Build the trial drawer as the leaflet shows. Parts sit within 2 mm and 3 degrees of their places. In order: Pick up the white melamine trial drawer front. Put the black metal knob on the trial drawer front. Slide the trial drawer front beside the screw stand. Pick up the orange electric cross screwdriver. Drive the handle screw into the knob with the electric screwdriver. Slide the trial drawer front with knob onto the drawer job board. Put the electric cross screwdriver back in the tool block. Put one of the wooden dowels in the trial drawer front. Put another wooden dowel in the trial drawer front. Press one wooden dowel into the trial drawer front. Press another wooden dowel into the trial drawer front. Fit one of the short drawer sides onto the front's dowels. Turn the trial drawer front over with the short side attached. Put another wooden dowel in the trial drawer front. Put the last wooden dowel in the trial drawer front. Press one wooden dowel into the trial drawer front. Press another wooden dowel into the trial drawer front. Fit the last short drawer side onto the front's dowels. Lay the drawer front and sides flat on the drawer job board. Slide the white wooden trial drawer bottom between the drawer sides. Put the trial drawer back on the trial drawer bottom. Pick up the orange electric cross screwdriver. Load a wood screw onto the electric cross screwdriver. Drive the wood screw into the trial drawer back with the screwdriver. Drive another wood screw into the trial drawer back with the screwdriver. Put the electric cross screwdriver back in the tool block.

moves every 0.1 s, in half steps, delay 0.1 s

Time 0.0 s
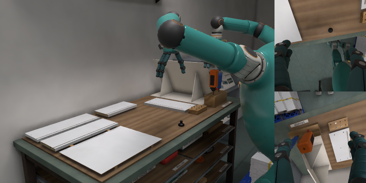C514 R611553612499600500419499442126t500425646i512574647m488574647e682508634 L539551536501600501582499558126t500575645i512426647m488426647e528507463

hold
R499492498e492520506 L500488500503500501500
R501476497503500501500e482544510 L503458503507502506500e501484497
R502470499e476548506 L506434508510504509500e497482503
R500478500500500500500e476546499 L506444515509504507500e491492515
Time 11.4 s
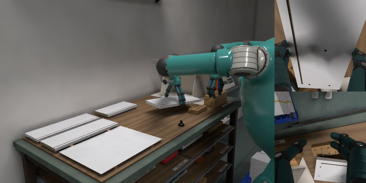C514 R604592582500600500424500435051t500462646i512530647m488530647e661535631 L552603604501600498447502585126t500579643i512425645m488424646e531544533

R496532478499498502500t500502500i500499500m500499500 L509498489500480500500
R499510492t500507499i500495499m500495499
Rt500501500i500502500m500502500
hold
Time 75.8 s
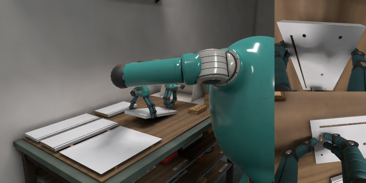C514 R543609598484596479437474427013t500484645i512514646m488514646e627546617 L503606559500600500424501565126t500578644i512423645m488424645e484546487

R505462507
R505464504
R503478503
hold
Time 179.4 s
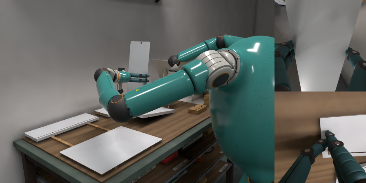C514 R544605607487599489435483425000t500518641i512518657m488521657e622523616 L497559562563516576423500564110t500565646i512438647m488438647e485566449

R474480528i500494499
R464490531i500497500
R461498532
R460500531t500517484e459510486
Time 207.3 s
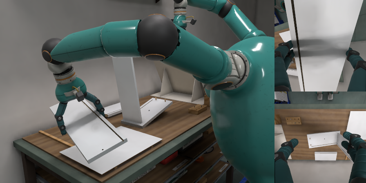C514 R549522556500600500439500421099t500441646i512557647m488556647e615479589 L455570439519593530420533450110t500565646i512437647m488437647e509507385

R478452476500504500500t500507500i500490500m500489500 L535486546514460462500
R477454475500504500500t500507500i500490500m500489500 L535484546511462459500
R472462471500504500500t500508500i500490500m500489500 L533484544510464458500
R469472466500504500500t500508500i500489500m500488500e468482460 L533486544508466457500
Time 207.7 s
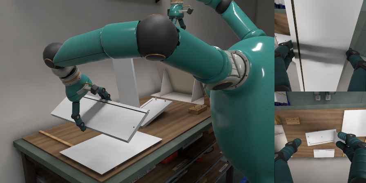C514 R545511550500600500437500423079t500448646i512546647m488543647e609474582 L464566449533582547452558434110t500565646i512437647m488437647e509508385

R469482463t500509500i500488500m500488500 L533488544506468453500
R469492463t500509500i500488500m500495500 L533488541505470451500
R467500461t500509500i500494500m500495500 L533488541502472452500
R467504461t500511500i500495500 L532486543500474450500
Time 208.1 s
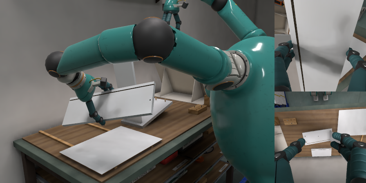C514 R538507542501600500435500424057t500458646i512533647m488531647e601472574 L471563459546565561492571430110t500565646i512437647m488437647e507509386

R467506461t500501499i500497499 L530486542499476449500
R469506466t500504499i500494499m500495499 L530488542496478449500
R481504479t500505500i500499500m500499500e486498480 L532490540495480448500
Rt500505499i500498499m500497499 L530488539496482446500
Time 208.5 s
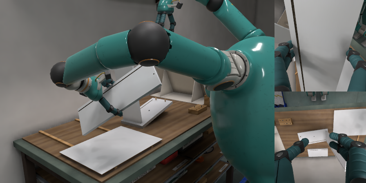C514 R530508534501600500435500424046t500464645i512528647m488528647e593472567 L478560469555547569532564431110t500565646i512437647m488437647e505511388

Rt500502500i500502500m500501500 L532488540494486445500
Rt500502500i500501500 L530490539491488445500
L528490537491490445500
L530490539491492445500
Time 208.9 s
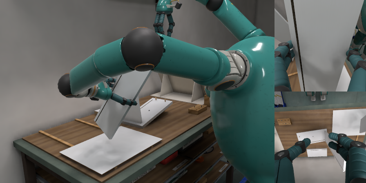C514 R530508533500600500435500424041t500469645i512527646m488527646e593472566 L485558478563525574563540433110t500565646i512437647m488437647e501514390

L536490547491496445500
L544494556492496451500
L555500565495496466500
L562504572497498482500e483512520
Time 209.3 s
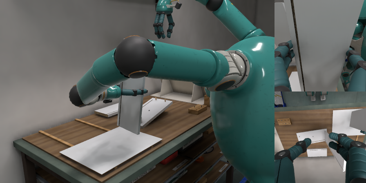C514 R530508533500600500435500424040t500471645i512528647m488527647e593472566 L493555488566504575575507434110t500565646i512437647m488437647e497519393

L567506576e479512527
L567506578
L567510578
L567506578
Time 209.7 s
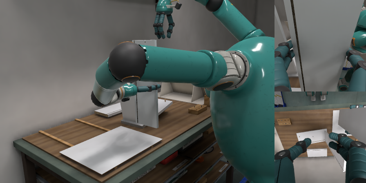C514 R530508533501600500435500424040t500471645i512528647m488527647e593472566 L507557505565500576576499435110t500565646i512437647m488437647e493522399

L568508577
L567508576
L556504567
L547502556
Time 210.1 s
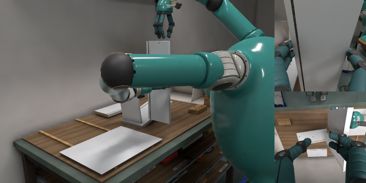C514 R530508533500600500435500424040t500471645i512528647m488528647e593472566 L522559522565500576576498435110t500565646i512437647m488437647e486529409

L536500544
L528500535
L516498519
L506498505502500501500
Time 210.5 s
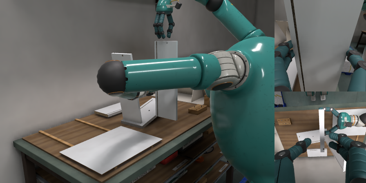C514 R530508533500600500435500424040t500471645i512528647m488528647e593472566 L531560532565500576576499435110t500565646i512437647m488437647e483535418

hold
hold
R510514498
R520530496
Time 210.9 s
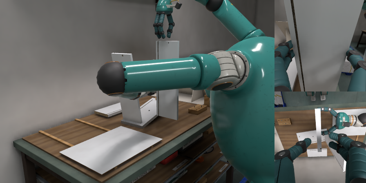C514 R530508533500600500435500424040t500471645i512528647m488528647e593472566 L532559533565500576576500435110t500565646i512437647m488437647e483535418

R515546497
R507556498e506510521
R500560500500500500500e501510517
R498560499e497514516
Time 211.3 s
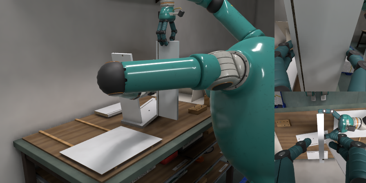C514 R533518533500600500435500424040t500471645i512528647m488528647e595474571 L532560533565500576576500435110t500565646i512437647m488437647e483535418

R500556500
R502550501
R500538500
R501532498
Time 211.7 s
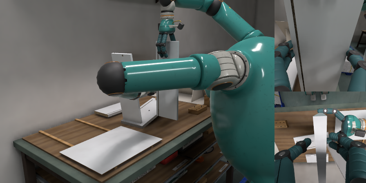C514 R532530533500600500435500424040t500471645i512528647m488528647e594477574 L531560533565500576576500435110t500565646i512437647m488437647e483535418

R501518498
hold
hold
Rt500504500i500496500m500496500
Ri500495500m500495500
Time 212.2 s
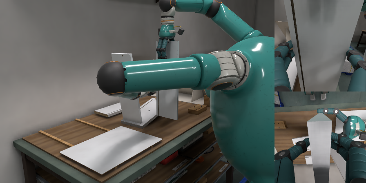C514 R533534532500600500435500424040t500471645i512528647m488528647e594479576 L531559533565500576576500435110t500565646i512437647m488437647e483535418

Rt500505500i500495500
Rt500504500i500495500m500495500
R500500500t500504500i500495500m500495500
Rt500504500i500495500m500495500
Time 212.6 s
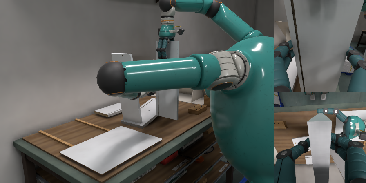C514 R533534532500600500435500424030t500476645i512523647m488523646e594479576 L531560533565500576576500435110t500565646i512437647m488437647e483535418

Rt500504500i500495500m500495500
Rt500504500i500495500m500495500
Rt500504500i500495500m500495500
Rt500504500i500495500m500495500
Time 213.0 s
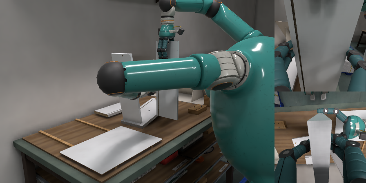C514 R533534532500600500435500424019t500480645i512517647m488517647e594479576 L531560533565500576576500435110t500565646i512437647m488437647e483535418

Rt500504500i500495500m500495500
Rt500504500i500495500m500495500
Rt500504500i500495500m500495500
Rt500501500i500499500m500499500
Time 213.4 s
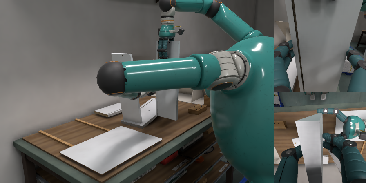C514 R533534532500600500435500424010t500485645i512512647m488512647e594479576 L531560533565500576576500435110t500565646i512437647m488437647e483535418

Rt500512494i500490495m500490495
Rt500524487i500481490m500481490
Rt500532480i500474486m500475486
Rt500530481
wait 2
Rm500475487 Lt500479502i500516502m500517502
Lt500501500i500500501m500500501
Lt500501500i500498500m500498500
Lt500502500i500497500m500497500
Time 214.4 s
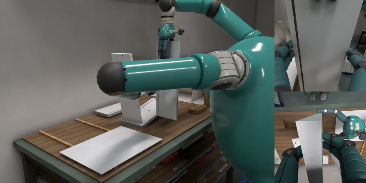C514 R533534532500600500435500424005t500487644i512510646m488510646e594479576 L531559533565500576576500435112t500566645i512437647m488437647e483535418

Lt500503500i500497500m500497500
Lt500508500i500492500m500493500
Lt500508500m500492500
Lt500505500
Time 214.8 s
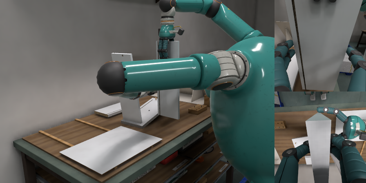C514 R533534533500600500435500424005t500488644i512510646m488510646e594479576 L531559533565500576576500435122t500570645i512431647m488432647e483535418

Lm500498500
hold
L491502489
L473502469
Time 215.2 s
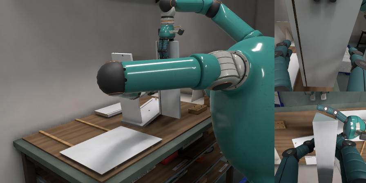C514 R533534532500600500435500424005t500488644i512511646m488510646e594479576 L531559533565500576576500435126t500576645i512427647m488426647e483535418

L459500452507500511500i500499500
Rt500528484i500474486m500474486 L455500445517500530500
L455502445525500545500
L455502448530502557500
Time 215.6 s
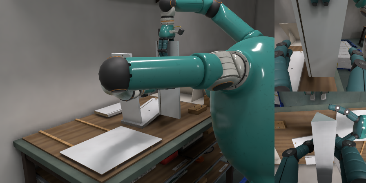C514 R533534532500600500435500424005t500488644i512511646m488510646e594479576 L524560524565502576575512435126t500576645i512426647m488426647e486530410

R505498507 L456502449532502564500
R511496518 L458502448532504564500
R519496524 L458502451531508566500
R522496529e525494516 L455502457531510566500
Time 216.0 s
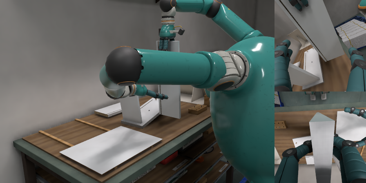C514 R534534534500600500435500424005t500488644i512510646m488510646e595479577 L514560512562514577558558443126t500576645i512425647m488426647e492523399

R524496534 L455504464529512564500
R525496535 L452504470529514564500
R527498539 L450506478530516563500
R529494540 L447504491533518563500
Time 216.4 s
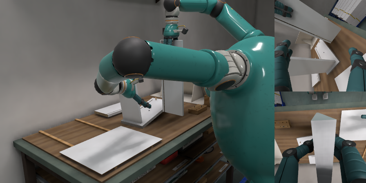C514 R539534541500600500435500424005t500488644i512510646m488510646e602479582 L503561504558526577516589458126t500576645i512425647m488426647e497519394

R530494539 L445504506535522561500
R531494540e540502521 L442506519534524558500e475518529
R530494542e543502521 L441510529538522557500
R530494542e541506522 L445510537545520552500
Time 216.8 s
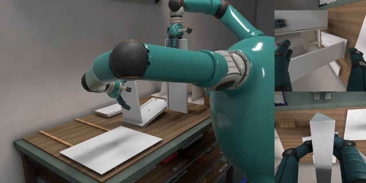C514 R545533550500600500435500424005t500488644i512510646m488510646e610480588 L491563504556533576467593484126t500576645i512425647m488426647e494521398

R530494542e540506521 L455512543552520547500
R530498542e538508520 L464518551556520542500
R529496540e538508517 L476520559560518538500
R527496539 L489522565562514535500
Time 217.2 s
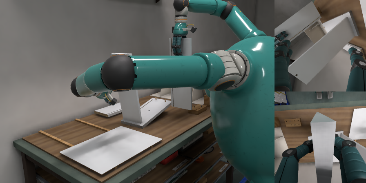C514 R552532560500600500435500424005t500488644i512510646m488510646e619482593 L481565514557523579436573525126t500576645i512425647m488426647e487531407

R527494536 L498522570564510533500
R525496532 L504522572565506532500
R519498524 L504520556551502523500
L502510525525500511500
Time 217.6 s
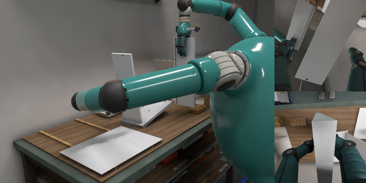C514 R558532568500600500435500424005t500488644i512510646m488510646e626484596 L480569529561500579426535557126t500576645i512425647m488426647e483551421

hold
L500500497
L500502500500498500500
hold
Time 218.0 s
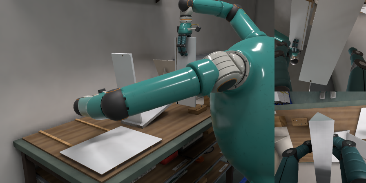C514 R559532569500600500435500424005t500488644i512510646m488510646e628485597 L480570532561494579424524561126t500576645i512425647m488426647e484555425

hold
R509496511 L504508529528498513500
R514496520 L506516555551496523500
R510498516 L505516544538498517500
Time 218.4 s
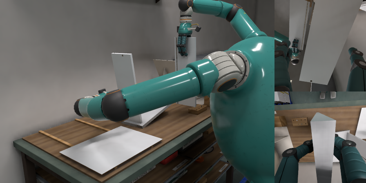C514 R560532570500600500435500424005t500488644i512510646m488510646e629485597 L480571534560490579423516561126t500576645i512425647m488426647e484559427

R503498505
hold
hold
hold
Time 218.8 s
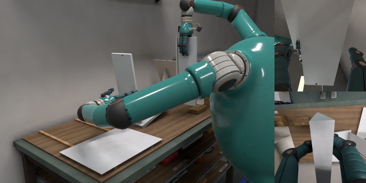C514 R561532572500600500435500424005t500488644i512510646m488510646e630485598 L480572540561481577421499562126t500576645i512425647m488426647e485566434

hold
L504498511501500498500
L509496521504500498500
L515494523
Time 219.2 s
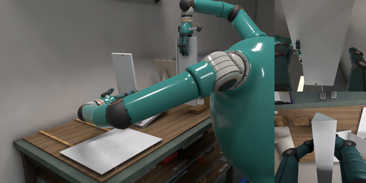C514 R561532572500600500435500424005t500488644i512510646m488510646e630486598 L481572541561481577421500562126t500576645i512425647m488426647e486566434

Rt500527484i500473485m500473485 L516494521
L514494520
L514494517
hold
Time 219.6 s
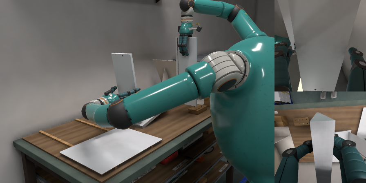C514 R561532572500600500435500424005t500488644i512510646m488510646e630486598 L484571545561479577421499562126t500576645i512425647m488426647e486567437

L503500503
hold
L500500500t500495500i500506500m500505500
hold
Lt500495500
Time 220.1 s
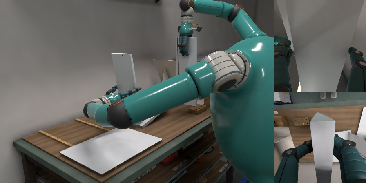C514 R561532572500600500435500424005t500488644i512510646m488510646e630486598 L485571547561480577421499562126t500573646i512429647m488429647e486567438

Lt500496500i500503499m500504500
Lt500496500i500503499m500504500
Li500504500m500504500
Lt500502500i500504500m500504500
Li500505500m500504500
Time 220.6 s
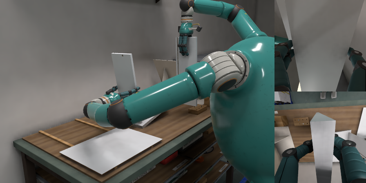C514 R561532572500600500435500424005t500488644i512510646m488510646e630486598 L485571547561480577421499562116t500568645i512435647m488435647e486567438

Lm500499500
Lt500491502i500504501m500504501
Lt500475504i500515503m500515503
Lt500460502i500527502m500528502
Lt500459500i500533501m500531501
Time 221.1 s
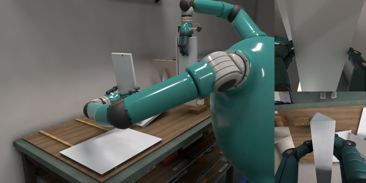C514 R561532572500600500435500424005t500488644i512510646m488510646e630486598 L485571547560480577421499562113t500567646i512437647m488437647e486567438

Lt500459500i500534501m500533501
hold
hold
hold
hold
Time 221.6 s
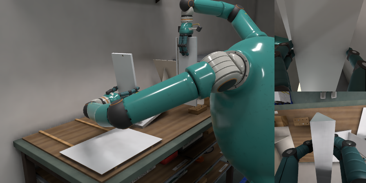C514 R561532572500600500435500424005t500488644i512510646m488510646e630486598 L485571547561480577421499562110t500565646i512438647m488438647e486567438

L507490511495500503500
L513482519491500508500
L516478521489500509500
R500498503 L517478523488500508500
